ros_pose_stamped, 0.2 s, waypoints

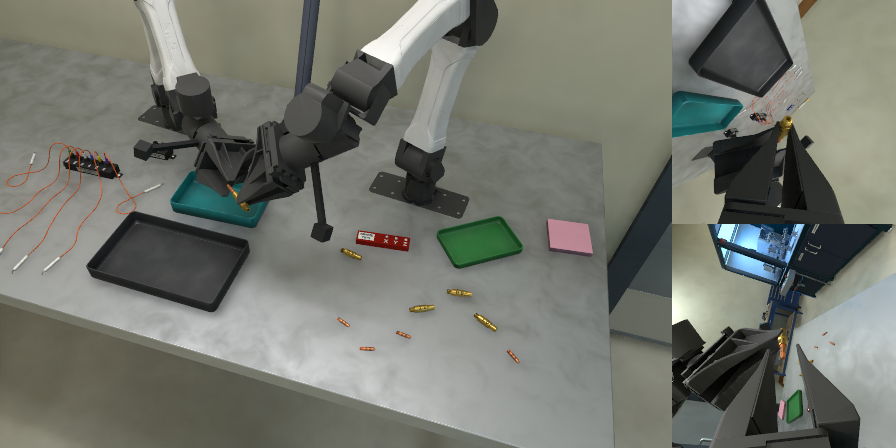R 363 57 187, 50 86 -6, 39 -30 -87, 27. L 381 107 189, 29 -81 -51, 57 -28 77, 11. Camera 861 480 763, -62 -29 -73, -42 91 0
right_pose: {position: {x: 0.3633, y: 0.0566, z: 0.1871}, orientation: {x: -0.730, y: 0.006, z: -0.341, w: 0.593}}
right_gripper: {position: 0.0267}
left_pose: {position: {x: 0.3814, y: 0.1068, z: 0.1892}, orientation: {x: 0.799, y: 0.340, z: -0.026, w: 0.494}}
left_gripper: {position: 0.0107}

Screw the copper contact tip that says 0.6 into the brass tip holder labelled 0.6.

right_pose: {position: {x: 0.3627, y: 0.0570, z: 0.1874}, orientation: {x: -0.723, y: 0.045, z: -0.303, w: 0.620}}
right_gripper: {position: 0.0011}
left_pose: {position: {x: 0.3813, y: 0.1065, z: 0.1894}, orientation: {x: 0.801, y: 0.340, z: -0.028, w: 0.492}}
left_gripper: {position: 0.0061}
